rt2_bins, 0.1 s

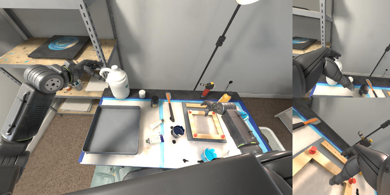R 441 -485 88, 0 0 -100, 97 -23 0, 78, tips 13 -5 104, 18 83 106, 4 87 105, -11 86 102, -23 78 90. L 536 113 439, 16 -76 -63, -99 -12 -11, 81, tips 13 10 103, 18 -89 104, 3 -89 105, -11 -90 102, -24 -88 86. Base. Head -10 53. Camera 120 -9 754, 60 -11 -79, -18 -98 0

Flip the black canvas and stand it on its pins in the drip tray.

0 128 128 122 128 128 128 36 128 129 128 128 128 128 128 126 128 128 126 128 128 126 129 128 128 128 128 128 128 0 128 128 128 128 128 128 128 128 128 128 128 128 128 128 128 128 128 128 128 128
